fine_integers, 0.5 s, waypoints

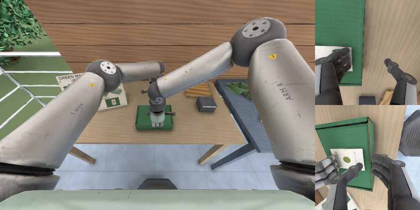R 494 0 898, 23 0 -97, -97 -2 -23, 22, tips 0 -21 145, 23 19 147, 0 19 147, -23 19 147. L 669 14 880, 5 0 -100, 100 1 5, 85, tips 0 52 145, 23 -51 146, 0 -50 146, -23 -50 146. Base. Head 0 49. Camera 133 0 1462, 66 0 -75, 0 -100 0
49367,-34,89799,-21162,20804,-2493,2215,0,-2069,14487,2303,1898,14672,0,1916,14679,-2303,1888,14662,66884,1430,88033,21802,22069,564,8474,0,5199,14478,2303,-5083,14641,0,-5045,14642,-2303,-5019,14644,0,0,0,-13,8506

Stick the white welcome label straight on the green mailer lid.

45302,-3548,86605,-18716,18474,-6004,2248,0,-2145,14481,2303,1905,14667,0,1984,14667,-2303,1894,14658,67035,1501,87491,21707,21955,801,8188,0,5137,14460,2303,-4721,14760,0,-4819,14737,-2303,-5019,14744,-3,19,0,-24,8517
